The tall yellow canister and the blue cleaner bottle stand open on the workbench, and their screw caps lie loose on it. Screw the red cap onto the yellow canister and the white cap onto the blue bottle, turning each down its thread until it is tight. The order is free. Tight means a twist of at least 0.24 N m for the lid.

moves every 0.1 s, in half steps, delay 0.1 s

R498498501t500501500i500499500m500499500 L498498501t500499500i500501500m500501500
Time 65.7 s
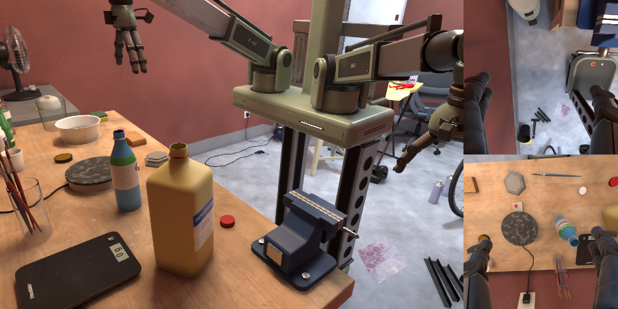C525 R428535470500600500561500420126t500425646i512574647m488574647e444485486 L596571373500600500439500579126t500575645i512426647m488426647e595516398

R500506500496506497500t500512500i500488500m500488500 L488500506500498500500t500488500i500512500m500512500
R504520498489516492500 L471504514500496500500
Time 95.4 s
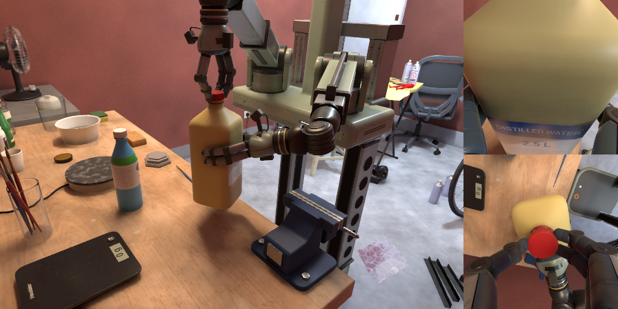C525 R489544427500600501560499580030t500478645i512524646m488525646e496492449 L492578426411526537539500592105t500562646i512440647m488440647e556558427

R499504503498606501500
R499504503498618501500
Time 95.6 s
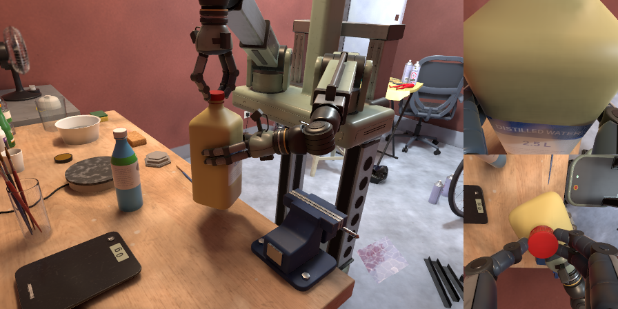C525 R489544427501600501579499561030t500478645i512524646m488525646e496492449 L492578426411526537539500592105t500562646i512440647m488440647e556558427

R500504504498624501500
R500504504500624500500
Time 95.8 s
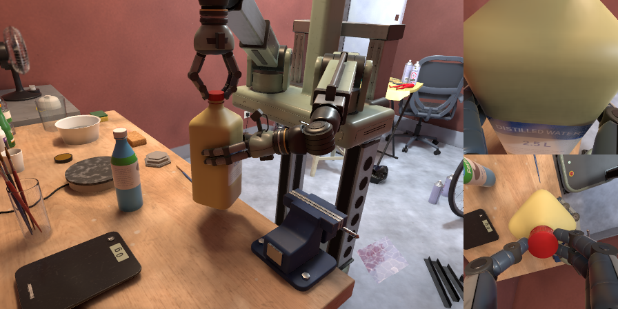C525 R489544428501600500596499529030t500478645i512524646m488525646e496492450 L492578426411526537539500592105t500562646i512440647m488440647e556558427

R500504504501624502500
R500504504501624502500
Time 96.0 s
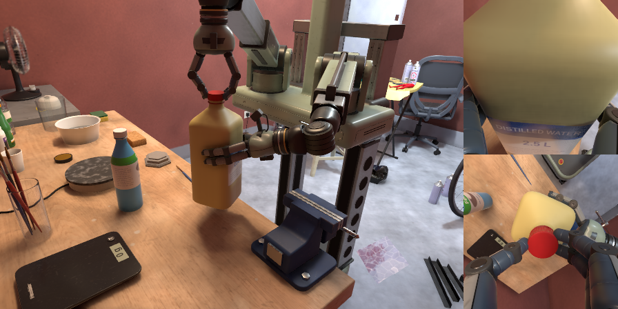C525 R489544428501600500600499491030t500478645i512524646m488525646e496492450 L492578426411526537539500592105t500562646i512440647m488440647e556558427

R500504504501626502500
R502502504501626502500
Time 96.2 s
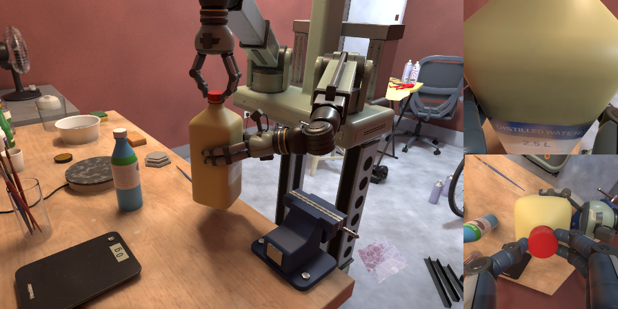C525 R489544428501600500589500455030t500478645i512524646m488525646e496492450 L492578426411526537539500592105t500562646i512440647m488440647e556558427

R501502502501626502500
R501504502501624502500
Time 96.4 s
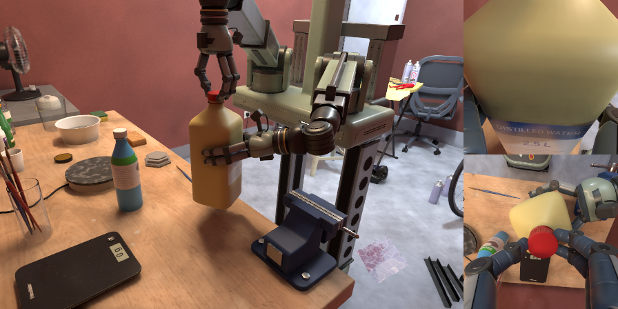C525 R489544428501600500566500425030t500478645i512524646m488525646e496492450 L492578426411526537539500592105t500562646i512440647m488440647e556558427

R501504502500624500500
R502504504500624500500
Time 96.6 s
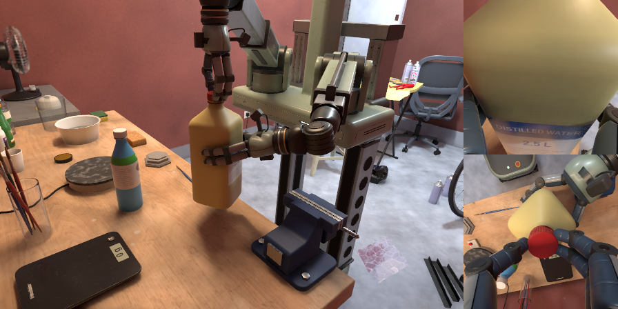C525 R489544428500600500534500406030t500478645i512524646m488525646e496492450 L492578426411526537539500592105t500562646i512440647m488440647e556558427

R503502501500624500500
R503502501501624502500
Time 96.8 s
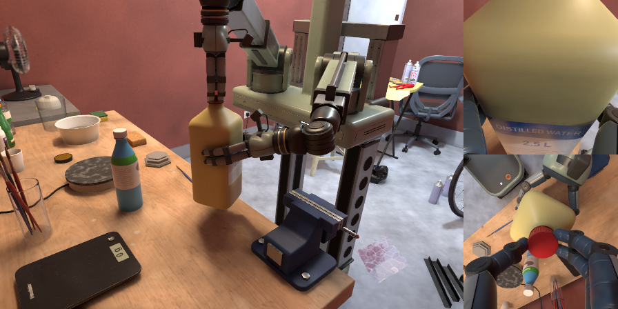C525 R489544428501600500497500400030t500478645i512524646m488525646e496492451 L492578426411526537539500592105t500562646i512440647m488440647e556558427

R503502501501626502500
R503502501503626501500
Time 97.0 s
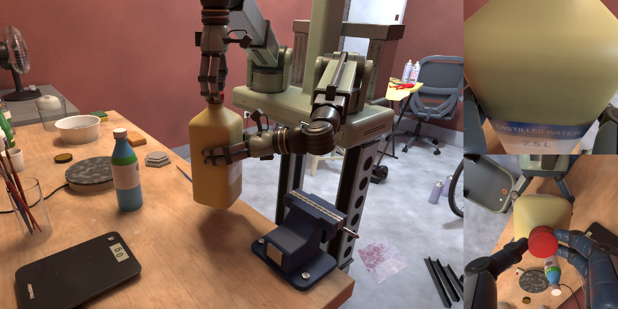C525 R490544428500600500460500408030t500478645i512524646m488525646e497492451 L492578426411526537539500592105t500562646i512440647m488440647e556558427

R502502499502624499500t500521492
R502502499500624500500
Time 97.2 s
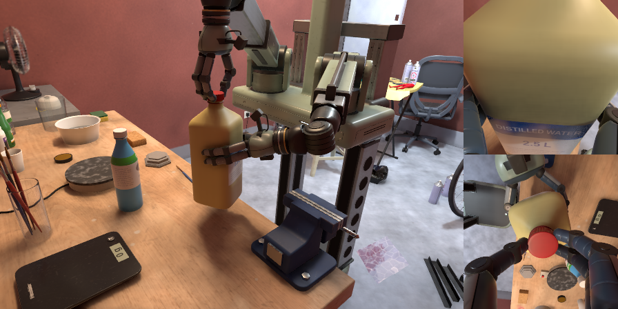C525 R490544428500600500429500430030t500478645i512524646m488525646e497492451 L492578426411526537539500592105t500562646i512440647m488440647e556558427

R502502499500624500500
R500502500500624500500
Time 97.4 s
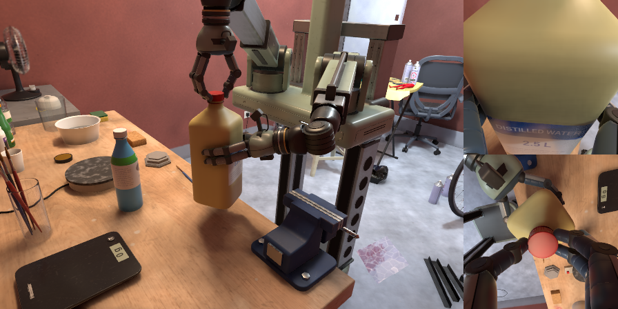C525 R490544428500600500408500461030t500477645i512524646m488525646e497492450 L492578426411526537539500592105t500562646i512440647m488440647e556558427

R499502498500622500500
R499502498500610500500
